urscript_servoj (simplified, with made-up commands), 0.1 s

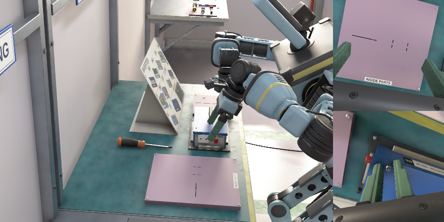R joints 119 29 -82 125 -88 97 -116, 378 -82 70, 1 -1 -100, -54 84 -1, 18. L joints 146 79 -90 132 -90 90 53, 435 346 186, 43 0 -90, 0 -100 0, 110. Torso joints 350. Base. Camera 482 1750 877, 6 -91 -41, -100 -8 3
right: servoj([2.0835, 0.5015, -1.4396, 2.1782, -1.5290, 1.6941, -2.0321])
right: rq_move(214)
left: servoj([2.5480, 1.3788, -1.5704, 2.3069, -1.5773, 1.5716, 0.9260])
left: rq_move(1)
set_torso([0.350])
set_base([0.000, 0.000, 0.0000])

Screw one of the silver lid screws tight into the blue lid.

right: servoj([2.0782, 0.4991, -1.4396, 2.1774, -1.5330, 1.6980, -2.5108])
right: rq_move(255)
left: servoj([2.5451, 1.3794, -1.5726, 2.3083, -1.5802, 1.5689, 0.9266])
set_torso([0.351])
set_base([0.000, 0.000, -0.0001])
